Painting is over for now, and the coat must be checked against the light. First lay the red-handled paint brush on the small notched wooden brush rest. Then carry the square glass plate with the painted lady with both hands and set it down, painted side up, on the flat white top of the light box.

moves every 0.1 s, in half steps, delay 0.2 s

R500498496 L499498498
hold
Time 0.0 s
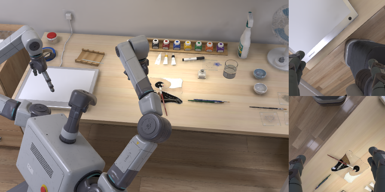C547 R493791539500600500438500578126t500425646i512574647m488574647e506755446 L377793550500600500562500422126t500575645i512426647m488426647e297775519

L500496496
R499496498 L500496496
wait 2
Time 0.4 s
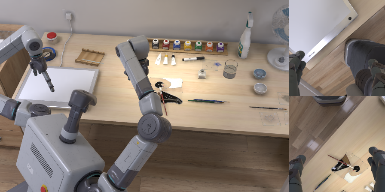C547 R493791539500600500438500578126t500425646i512574647m488574647e506755445 L377793550500600500562500422126t500575645i512426647m488426647e297775520

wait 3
R503498496502500499500 L501498497502500499500t500499500i500501500m500501500
R516500501511502492500t500506500i500494500m500494500 L506504503504498491500t500494500i500506500m500506500
R537502506522502482500t500511500i500489500m500489500 L515510512505494479500t500488500i500512500m500512500
R560502512533502472500t500508503i500494502m500494502e535508459 L529516521506494468500t500489500i500512500m500512500
R575500519542500467500t500499499i500501499m500501499e555532458 L541520526502498461500t500490500i500511500m500511500
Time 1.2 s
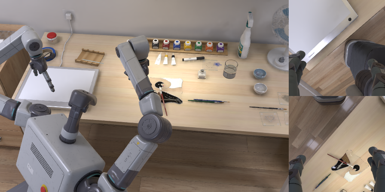C547 R494792539502600503438499579126t500427646i512572647m488572647e507755444 L378794551502600501563499422126t500573646i512428647m488428647e296776519

R585496525549498463500t500500499i500498499m500498499e562544454 L553520529498506458500t500493500i500511500m500511500
R585488530550496463500i500498499m500498499 L562518529494514458500t500495500i500511500m500511500
R581478530551494464500t500503499i500497499m500497499 L568514526490518460500t500495500i500511500m500511500
R573468532550490465500t500512502i500491502m500491502 L569510525488522464500t500494499i500511497m500511497
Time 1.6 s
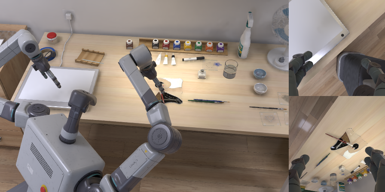C547 R510792544524592530437491577116t500432646i512566647m488566647e517760435 L387798557528596502561483423099t500559646i512443647m488443647e293786522

R567462533550486465500t500501500i500499500m500499500 L574510525485524467500t500492500i500511493m500511493
R563460535550484465500t500507501i500494501m500494501e533536463 L580514528484524470500t500491500i500512487m500512487
R560456532549484463500t500496499i500503499m500503499e530538466 L584516526484522477500t500491498i500512487m500512487
R555450532548482462500i500503499m500503499e528544476 L584516524484518481500t500491494i500511491m500511491
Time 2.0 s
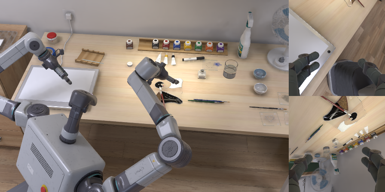C547 R526786553542567562429482568102t500440647i512560648m488560648e525765424 L402801562552584487541462417077t500552646i512458644m488458644e295794534

R549452529543480462500 L583518520485512488500t500491491i500510496m500510496
R549456524541480458500 L585518517486508491500t500491487i500509498m500509498
R551464521537482454500 L587516511487500498500t500489489i500506499m500506499
R552476518532482449500 L589514506487492505500t500491493i500505500m500505500
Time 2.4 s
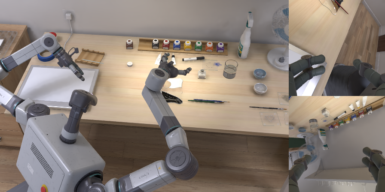C547 R538776561545531584416483551108t500437646i512562647m488562647e531773418 L420805568560574469523447419051t500540641i512472631m488472631e304796551

R554486513525484444500 L589510499490484512500t500493497i500503500m500503500
R558500508517488442500 L589510494494478519500t500494499
R566508502509492439500 L588510492499470523500t500495500
R571516497500494439500 L588512492500466527500e635542574
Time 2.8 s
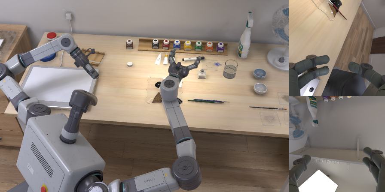C547 R548770565537496593407505537109t500436646i512562647m488562647e536790417 L439809570559572465528440425033t500529629i512479631m488479631e319801569

R571516490489496440500 L588514491502468526500t500495499i500503499m500503499e636524558
R568510483481496442500 L587516489504470525500t500499500i500501500m500501500
R560506480478494444500 L587522489505470527500t500496499i500503499m500503499
R551502480474488446500 L588524488507472526500t500499500i500499500m500499500
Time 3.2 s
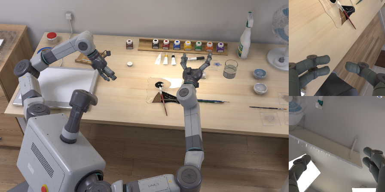C547 R562773566527482595416544532109t500436646i512562647m488562647e538805418 L458812569551582476554447435026t500523629i512480631m488480631e346809584

R535504482471484449500 L586526487506474524500
R521504480471478452500 L585526485505474522500t500500501
R508508480472474456500 L581528483507474521500
R500516482473470457500 L580532481507472521500
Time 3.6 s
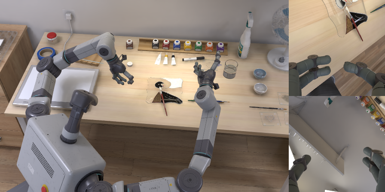C547 R573776562514492599440578515109t500436646i512562647m488562647e538809418 L477818567538592488575462446023t500521629i512481630m488481630e373809589

R493528481473464457500 L581536478507470521500
R485536481476460458500 L581536478508470520500
R482546478478456462500 L578538477510468520500
R478552475479454464500 L577540476509464518500
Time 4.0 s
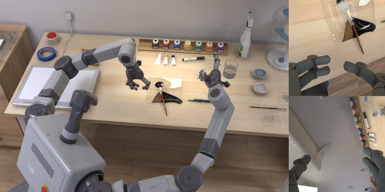C547 R574780559493511599468594488109t500436646i512562647m488562647e537807421 L494826564524597498590477462024t500521630i512480630m488480630e397806586

R477560469481454467500 L573542476507462514500
R474564464483450471500 L568544476508462511500
R474568459485450476500 L560542478507464510500
R473564457487452480500 L551538480506466508500
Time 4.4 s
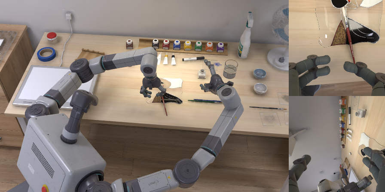C547 R570793554467531589501595468109t500436646i512562647m488562647e536805428 L511835560509599508599492486024t500521630i512480630m488480630e418804577

R477554460490462485500 L536528483505472506500
R481536467493472490500 L523520488504480503500
R484520479495484496500 L510508493
hold
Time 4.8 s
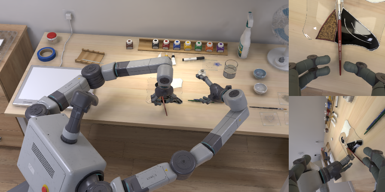C547 R566807545446544572526590464109t500436646i512562647m488562647e532804437 L522844556499599513599500510024t500521630i512480630m488480630e432804567

hold
R494498497 L497496499500500500500
hold
hold
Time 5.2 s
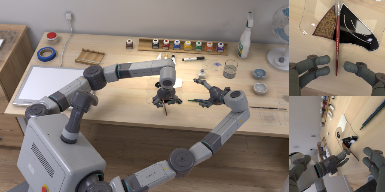C547 R564809543442546567530589465109t500436646i512562647m488562647e531804439 L524845555498599514599500514024t500521630i512480630m488480630e433804565

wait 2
L496496500
L496494500
L496494500
hold
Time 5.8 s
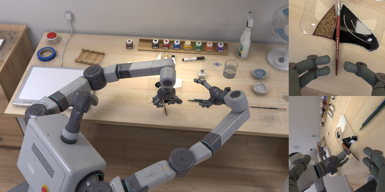C547 R565809543442547567530589465109t500436646i512562647m488562647e531804439 L524845555498599514599500514024t500521630i512480630m488480630e434804565

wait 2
L497500499
L497506499
L497510499
L497510499
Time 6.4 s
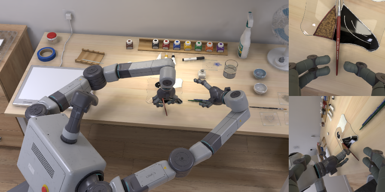C547 R565809543442547567530589465109t500436646i512562647m488562647e531804439 L523845555498599514599500514024t500521630i512480630m488480630e433804565

L496508502
L496508502
L497508499
L497508499
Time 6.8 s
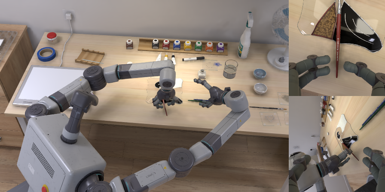C547 R565810543442547567530589465109t500436646i512562647m488562647e531804439 L523848555498599514599500514024t500521630i512480630m488480630e433805565

L497508499
L497508499
L497510499499500498500
L497508499
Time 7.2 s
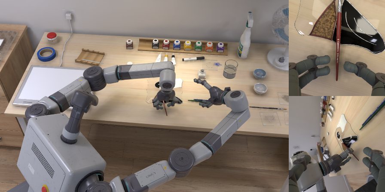C547 R565810543442547567530589465109t500436646i512562647m488562647e531804439 L523850555498599514599500514024t500521630i512480630m488480630e433806566

L497508499
L497508499
L497506499
L498504501
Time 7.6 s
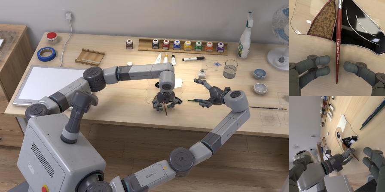C547 R565809543442547567530589465109t500436646i512562647m488562647e531804439 L523852555498599514599500514024t500521630i512480630m488480630e432807566

L498506501
L497506499
L497496499
R494498497
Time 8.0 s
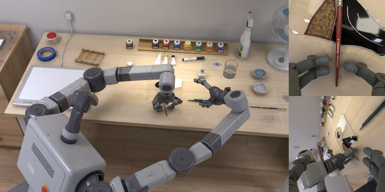C547 R565809543442547567530589465109t500436646i512562647m488562647e531804439 L523854555498599514599500514024t500521630i512480630m488480630e432808566

Lm500499502
hold
hold
hold
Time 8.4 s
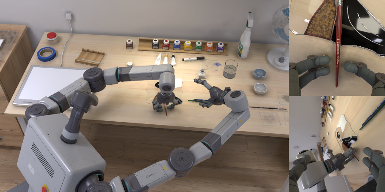C547 R565810543442547567530589465109t500436646i512562647m488562647e531804439 L523854555498599514599500514024t500521630i512480630m488480630e432808566

L497492499t500498500i500501500m500501500
L497488499t500495500i500505500m500505500
Lt500495500
Lt500496500i500505500m500505500
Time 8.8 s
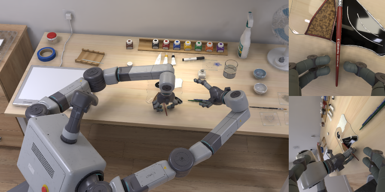C547 R565810543442547567530589465109t500436646i512562647m488562647e531804439 L523854555498599514599500514022t500520630i512481630m488481631e432808566

Lt500497500i500505500m500505500
Lt500497500i500505500m500505500
Lt500497500i500505500m500505500
Lt500496500i500505500m500505500
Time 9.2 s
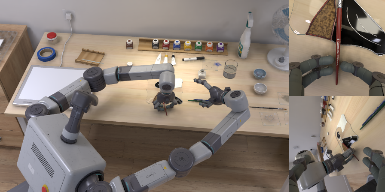C547 R565809543442547567530589465109t500436646i512562647m488562647e531804439 L523853555498599514599500514011t500515630i512487630m488487631e432808566

Lt500496500i500505500m500505500
L497494499t500496500i500505501m500505500
L497488499t500500499i500500501m500501500
L497482499t500499498i500501499m500501499
